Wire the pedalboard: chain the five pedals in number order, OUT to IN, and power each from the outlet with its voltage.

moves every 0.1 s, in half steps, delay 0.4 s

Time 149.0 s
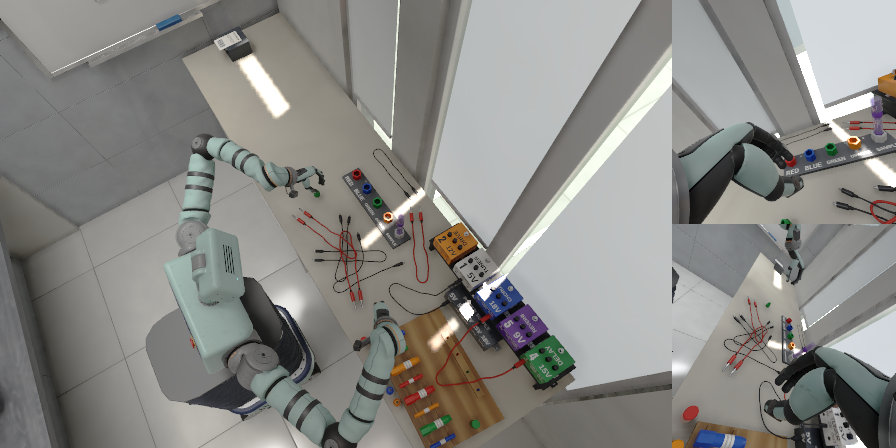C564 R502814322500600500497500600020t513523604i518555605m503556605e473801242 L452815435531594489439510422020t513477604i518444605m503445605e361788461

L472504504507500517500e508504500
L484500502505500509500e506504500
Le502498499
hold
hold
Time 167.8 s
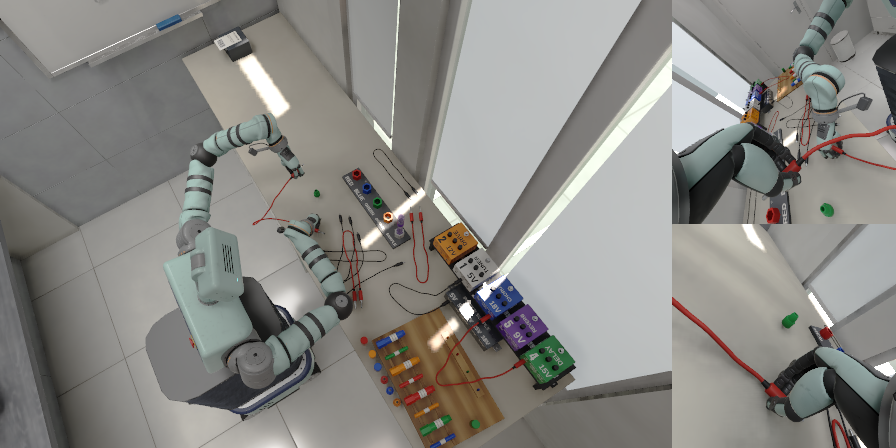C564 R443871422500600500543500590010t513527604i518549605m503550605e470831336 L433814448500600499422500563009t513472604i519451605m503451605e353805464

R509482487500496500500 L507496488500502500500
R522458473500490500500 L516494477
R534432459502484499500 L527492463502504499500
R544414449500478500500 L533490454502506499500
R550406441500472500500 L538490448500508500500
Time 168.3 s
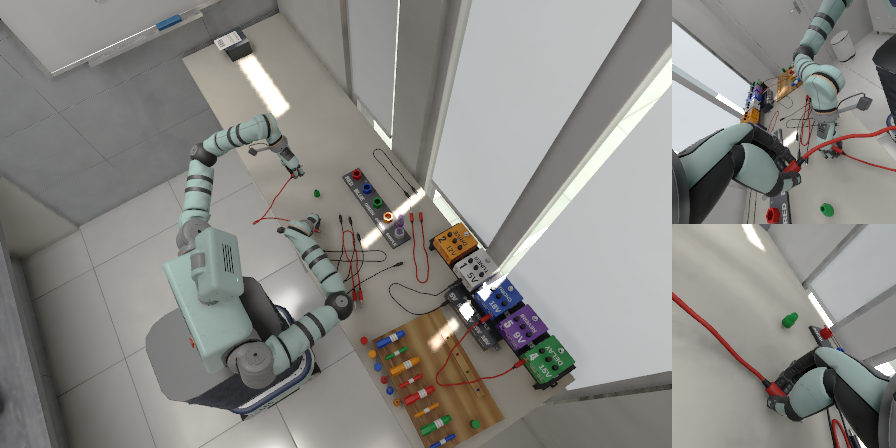C564 R443871422500600500542501591009t513528604i517549605m504550605e470831335 L433814448500600499423501563009t513472604i519451605m503451605e353805464

R553404436500470500500 L537492446500510500500
R554408433498466501500 L538494448500512500500
R554412433498464501500 L538494448500512500500
R556414431500462500500 L537494446500512500500
R557416428500458500500 L537494446499514498500
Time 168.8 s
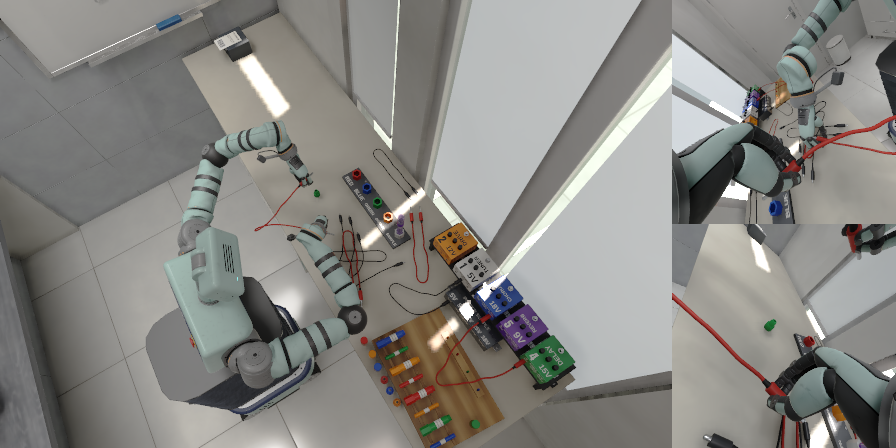C564 R454851409500600500524500597009t513528604i517550605m504550605e481823323 L442813437500600500426500568009t513472604i519451605m503451605e363805464

R557418428500456500500e512480447 L537494446499516498500
R557422428500454500500e509482456 L535494447500516500500
R555428429498454501500e505478465 L534494449500516500500
R550434432498456501500 L530496452499516498500
R539448446500464500500t500516494 L523496463499514498500
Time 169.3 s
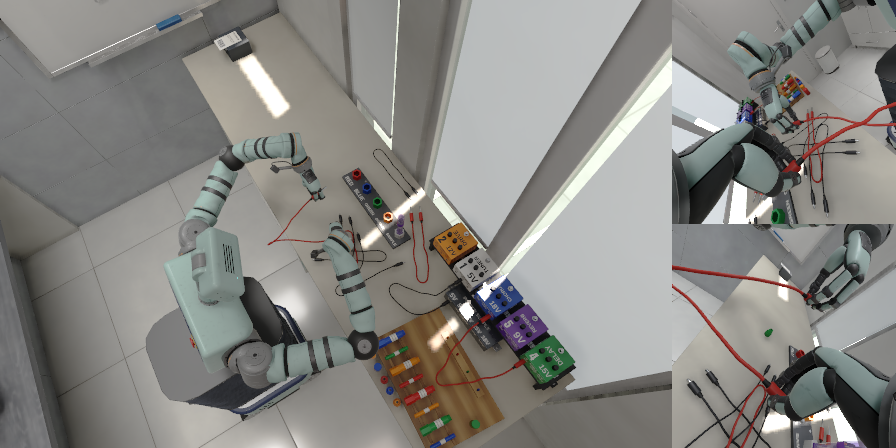C564 R470829391500600500488500599009t513528604i517550605m504550605e489813303 L453812423500600500435500576009t513472604i519451605m503451605e378805460

R527464462500474500500 L513496473500510500500
R515478477498484501500 L506496486500506500500
L501498496
R498496499500500500500 L498498499499500498500
hold
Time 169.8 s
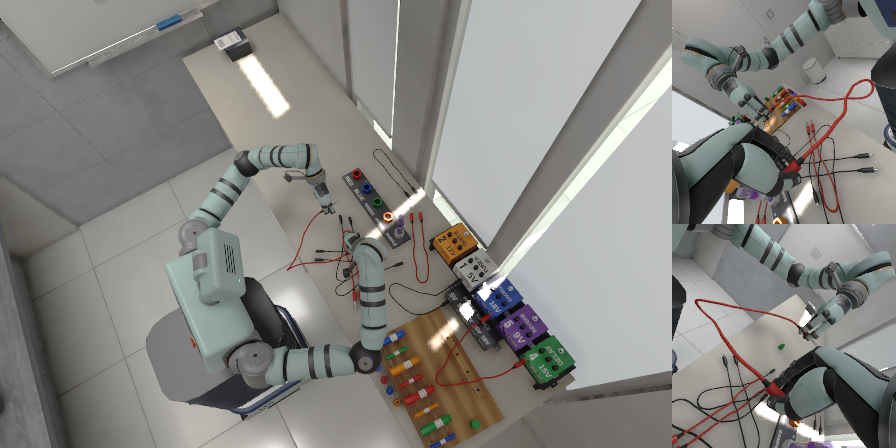C564 R483813375500600501452500588009t513529604i517550605m504550605e490807294 L461812411500600500447500585009t513472604i519451605m503451605e392805454

hold
B502497500
B507489500
B513478500
B519468500
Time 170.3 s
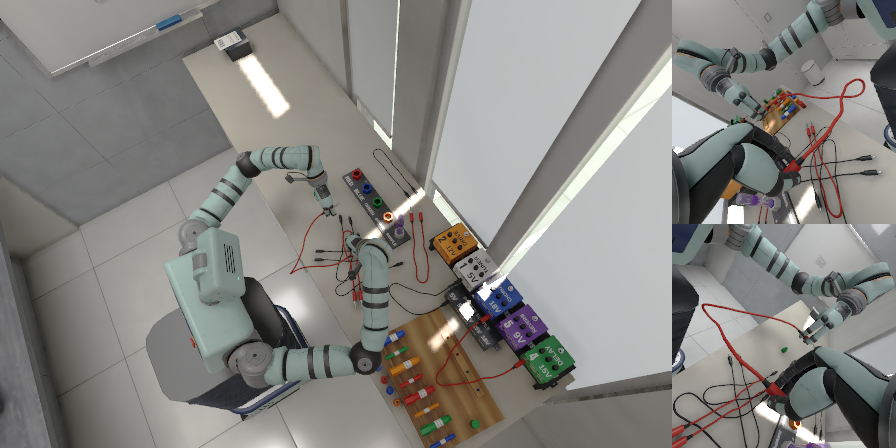C564 R485812373500600500448500586009t513529604i517550605m504550605e490805293 L462812410500600500448500586009t513472604i519451605m503451605e394805453

B524460500
B528453499
L498496499 B531448499
R498496499 B532446499
R498496499 B532446499
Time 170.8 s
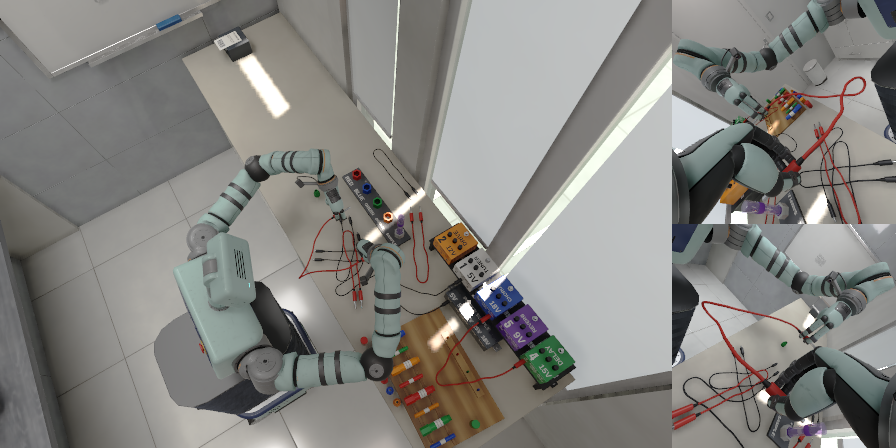C564 R496812367500600500449500586009t513529604i517550605m504550605e499806288 L473812405500600500448501586009t513472604i519451605m503451605e403805448

B531449499
B528454500
B523461500
B518469500
B513479499
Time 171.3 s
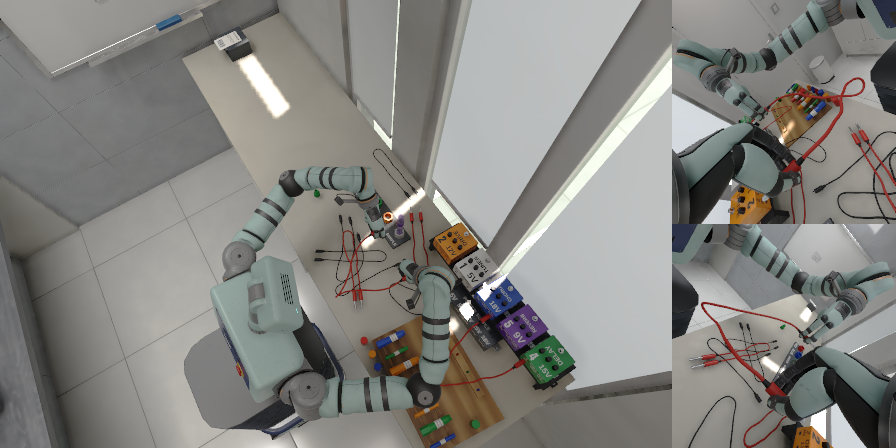C564 R526812351500600500449500586009t513529604i517550605m504550605e528805272 L503812388500600500449500586009t513472604i519451605m503451605e432805433

B506490499
hold
hold
hold
hold
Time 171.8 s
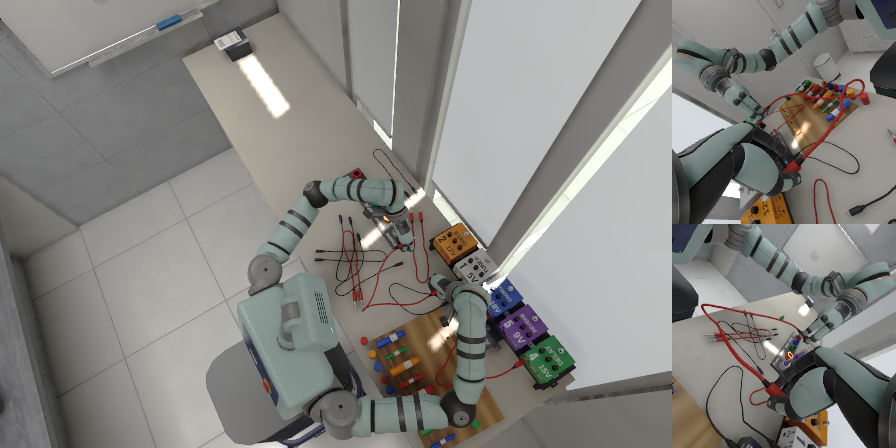C564 R544812340500600500449499586009t513529604i517550605m504550605e548805261 L522812378500600500449500586009t513472604i519451605m503451605e452805422

hold
hold
hold
hold
hold
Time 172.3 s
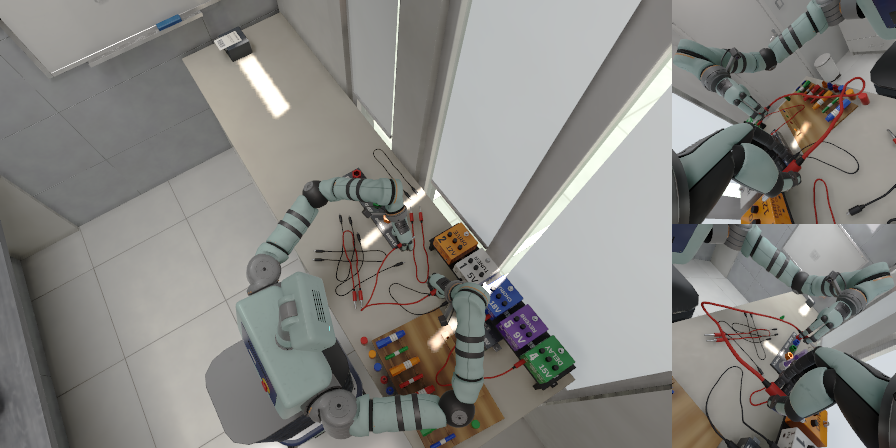C564 R543812341500600500449500586009t513529604i517550605m504550605e548805261 L521811378500600500449500586009t513472604i519451605m503451605e453805422

hold
Lt503483494i498512495m501506497
R502498499 L502498499
R522500506 L522500506
R544508515 L545508513
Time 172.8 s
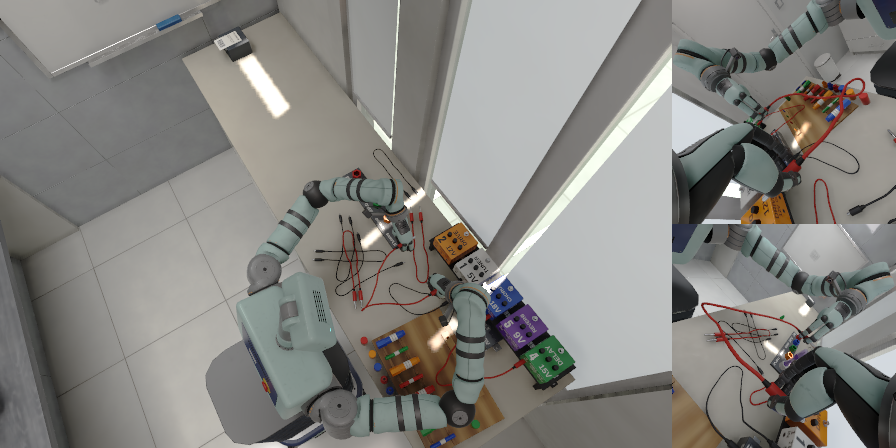C564 R543811341500600500449500586009t513529604i517550605m504550605e548805261 L521811378500600500449500586009t513472604i519451605m503451605e453805422

R557536520 L556538516500502500500
R559566519498502501500 L558568515500502500500
R546588516 L545588513501502502500
R528600511 L528598511
R519602509500500500500 L520602511500502500500t501483494m500504499
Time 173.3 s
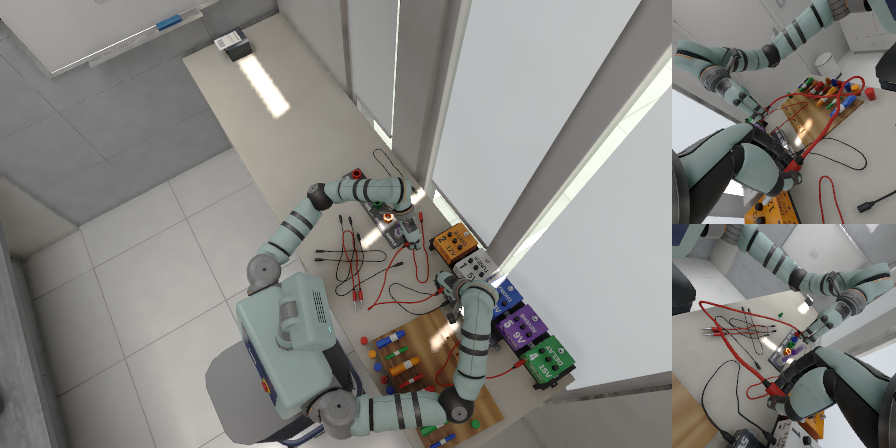C564 R550814343500600500449500586009t513529604i517550605m504550605e548806263 L528814380500600499449500586008t514472604i517451605m504451604e457805419

R517598510 L517598510
R512576507 L512576507
R507548504 L507550504
R502520501 L502522501
hold
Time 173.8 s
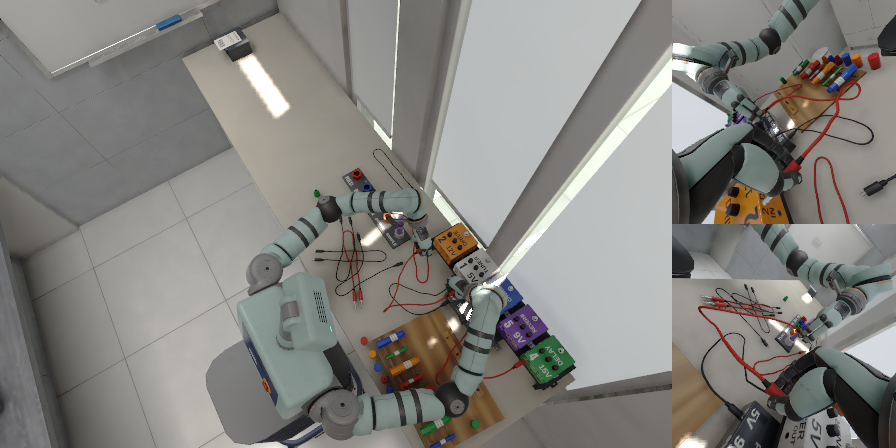C564 R561840347498600499449500586009t513529604i517550605m504550605e548819267 L538840384498600499451500587008t514472604i517451605m504451605e462819415

R498496499 Lt500483494m500505498
hold
R498498499500502500500 L498496501502502499500
L501498502501506498500
R498496499 L504498501501510498500
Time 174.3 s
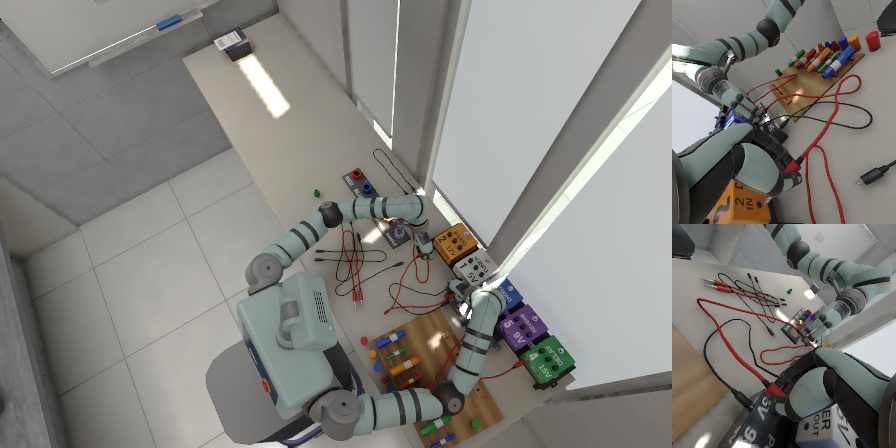C564 R563849349498600499450500586009t513529604i517550605m504550605e546826268 L540850385498600499451500587008t514472604i517451605m504451605e462826413

L507496502501510498500
L507496502
L505498505
L505496505
L507496504
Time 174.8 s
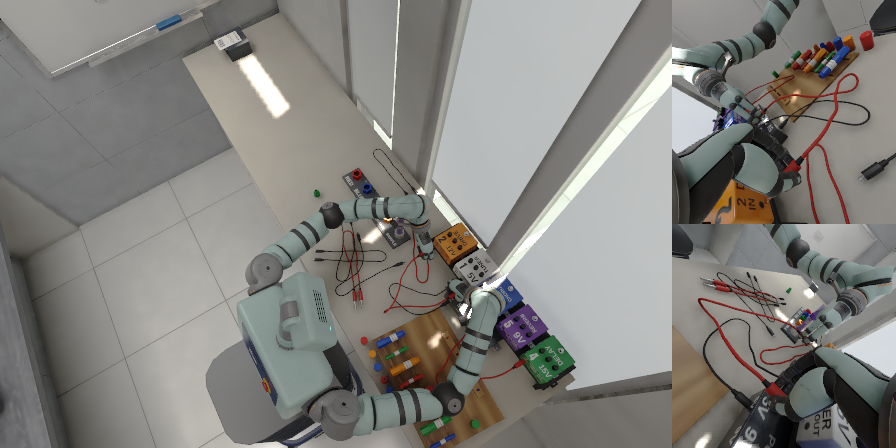C564 R563850349498600499450500587009t513529604i517550605m504550605e546827268 L541850386500600500456500590008t513472604i517451605m503451605e463826412

L507496504
L503496503
L501496502
hold
hold
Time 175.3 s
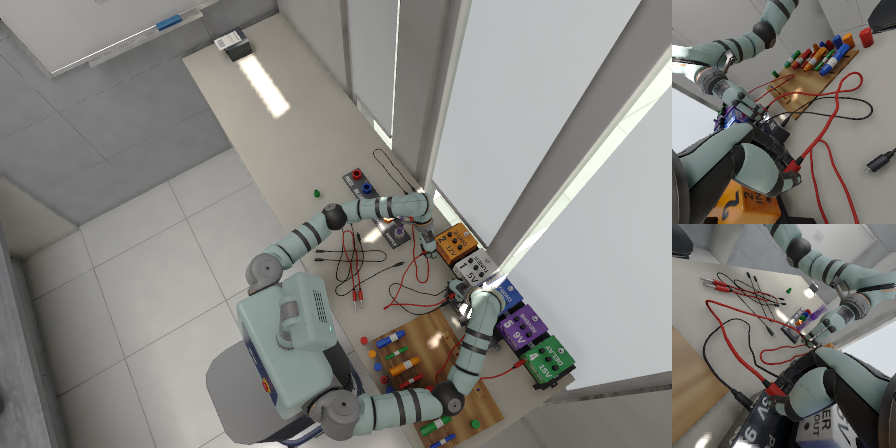C564 R563849349498600499450500587009t513529604i517550605m504550605e546827268 L544850387500600500457500590008t513472604i517451605m503451605e466824410

L498498501t499483494i500511496
L500498500t501473488i500518492m501509496
L502498501t504462478i499526486m501513493
L505498505t504462477i500527485
L508498508t503462476m500514492
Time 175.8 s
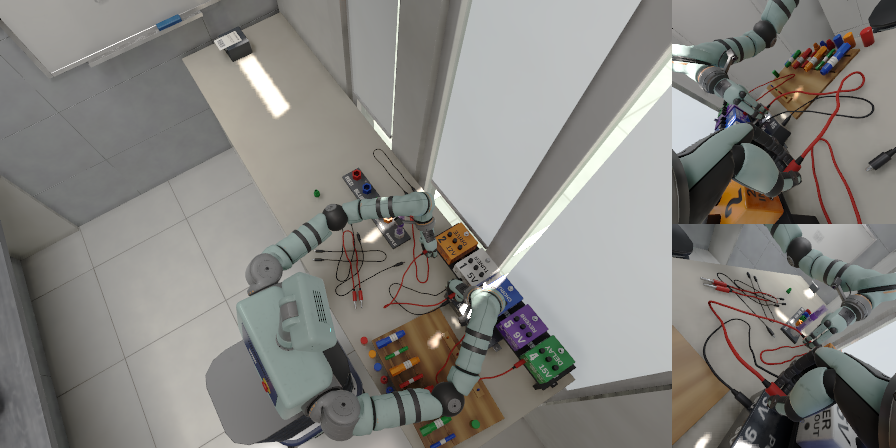C564 R563849349498600499450500587009t513529604i517550605m504550605e546827268 L545850387500600500457500590008t513472604i517451605m503451605e467824410

L511498509
L513498509
Rt501515495i500489496 L508498508
L506498507
Lt501463477i498528484
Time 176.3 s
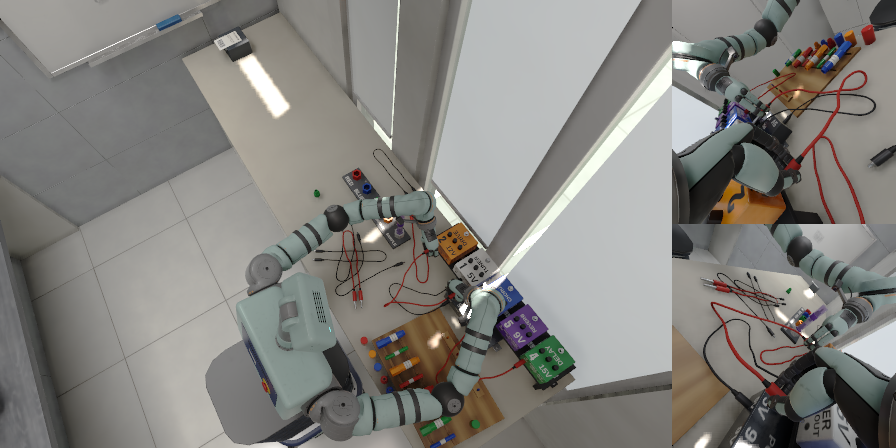C564 R563849349498600499450500587009t513529604i517550605m504550605e546827268 L546850389500600500457500590007t514471604i517451605m502452605e468823408

hold
Lt503462476m504513493
L504498507t503461474
L507498511
L509498512t502461474i497529483m500515492
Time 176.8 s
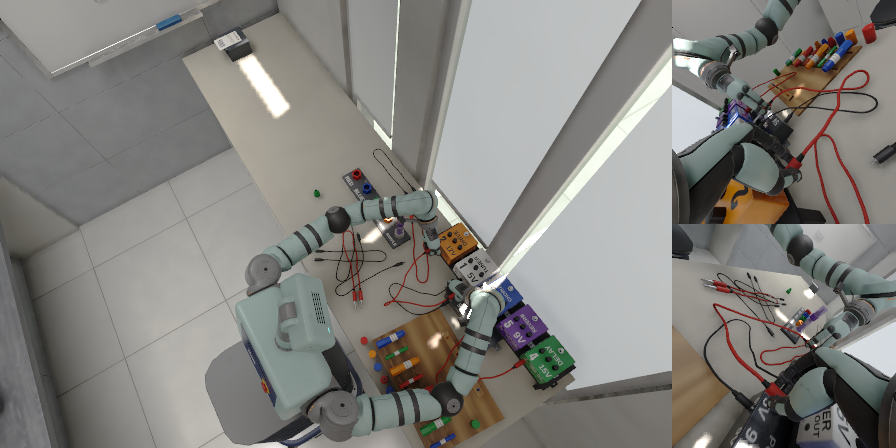C564 R562849348498600499450500587009t513528604i517549605m504550605e546827268 L547850389500600500457500590006t516470604i518450605m500452605e470822407

L509496512
L512498513m500515492
L514500515
L514498515
L512498513
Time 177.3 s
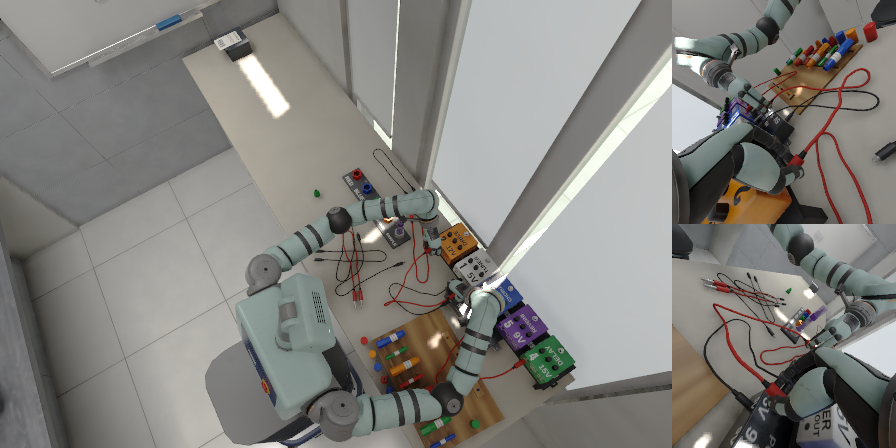C564 R562849348499600499450500587009t513528604i517549605m504550605e546827268 L548850390500600500457500591006t521469603i519450605m501452605e470822406

hold
hold
hold
L502500506t496464477i497528484m496515492
L499498502502500499500t495465478i497528485m496514493
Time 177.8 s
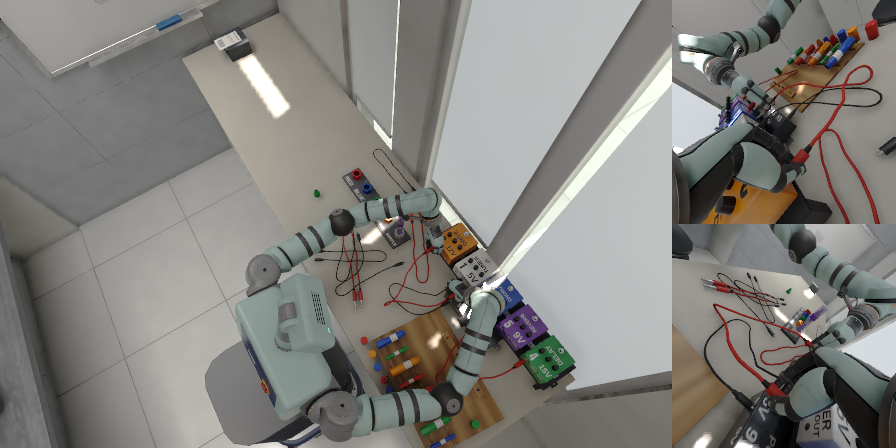C564 R562849348499600499450500587009t513528604i517549605m504550605e546827268 L550850391500600500458500591005t524468603i519450606m508451605e473820403

L496498501
L496496499500500500500t496473486i498521490m496511494
L496496499t499490497i499508498m500504499
Lt501501500i501500500m502500500
Lt501501500i502499500m503499500
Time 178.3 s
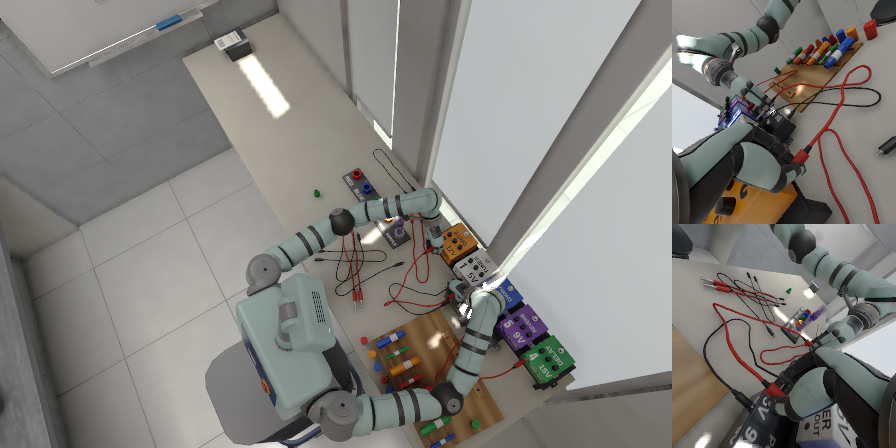C564 R563849349498600499450500587009t513528604i517549605m504550605e546827268 L550850391500600501459499591005t524468603i519450606m507451605e473820403

L498496501499498498500t501501499i501498499m501498499
L496496499t500501499i500498499m501498499
Lt496505500i499496499m500496499
L491498496t491506501i499496500m499497500
L485498492500498500500t491504501i499498500m497498500
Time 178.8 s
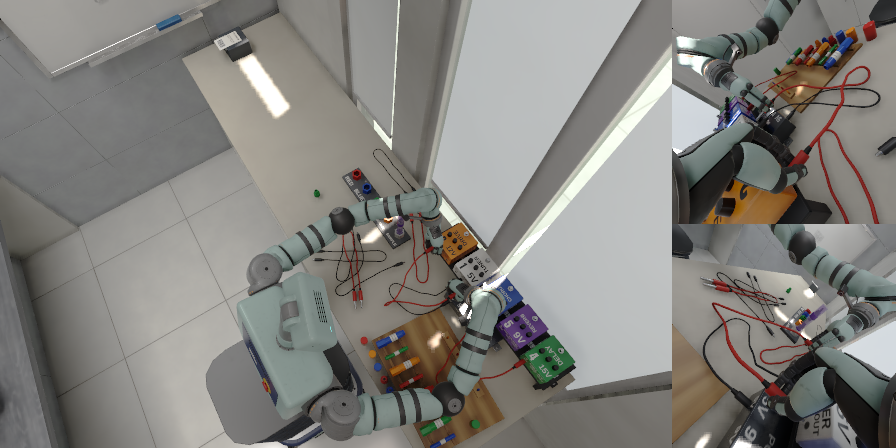C564 R563850349498600499450500587009t513528604i517549605m504550605e546827268 L550850391500600500459500591010t524471604i519448606m508449606e472820404

L473498485500494500500t493502501m497500500
L464498481500492500500t495499501i500502500m497502500
L469498484500494500500t497496500i500504500m498504500
L478498489500496500500i500504500m499504500
Lt500495500i500505500m499505500
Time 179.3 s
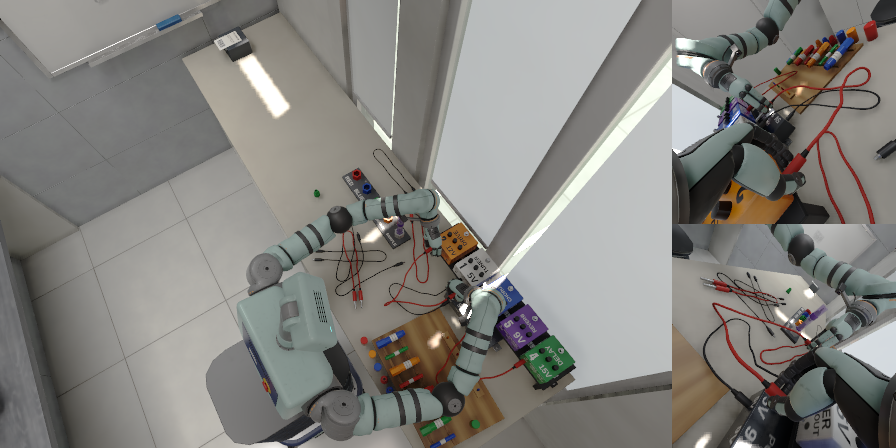C564 R563850349498600499450500587009t513528604i517549605m504550605e546827268 L548850390500600500457500590019t516476604i518444605m506445605e470822406

Lt500496500i500505500m500505500
Lt500496500i500505500m500499500
L498496499498500501500t500496500i500505500
Lt500501500i500505500
L498498501t500499500i500502500m500501500
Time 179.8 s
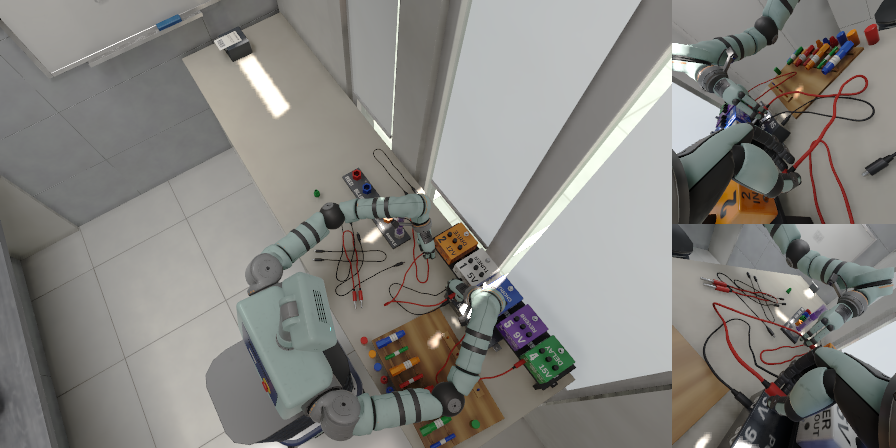C564 R563849349498600499450500587009t513528604i517549605m504550605e546827268 L543850387501600501453500588010t513472604i518450605m504449605e464826412

L501498502t501487495i499508496m500506498
L504498505t502480492i498512494m500508497
L511498509t502480492i498513494m500507497
L518498514t501477490i499516493m500508497
L521500515t500474487i500518491m500509496
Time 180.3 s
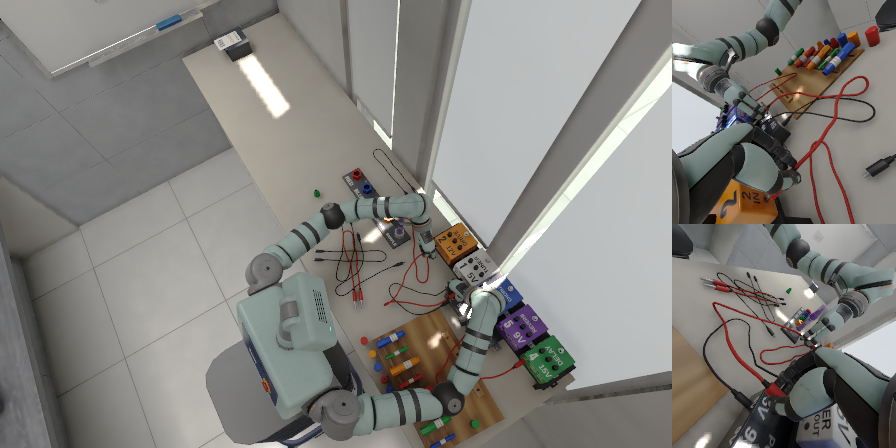C564 R563849349498600499450500587009t513528604i517549605m504550605e546827268 L543850387500600500453500588007t513470605i518454606m504449605e464826412

L524502518
L522504519t498482492i501515494m501508497
L519506518t496484492m501507497
L514506513t494485493i496513494
Lt490489495i492509496m500505498
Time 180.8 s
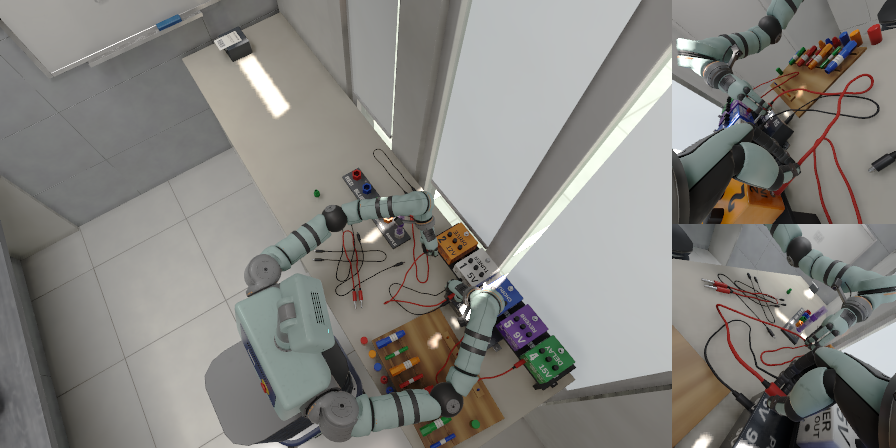C564 R562849348499600499450500587009t513528604i517549605m504550605e546826268 L545849388500600499454501589000t519463603i517455605m503451605e467824409

Lt490492497i494509496m500504499
L509508510502498499500t492490496i498512495
L507508511t494490496
R503502503 L500508506t493496498i498507497m500502499
R505502503 L492508500t491506501i499499499m500496500
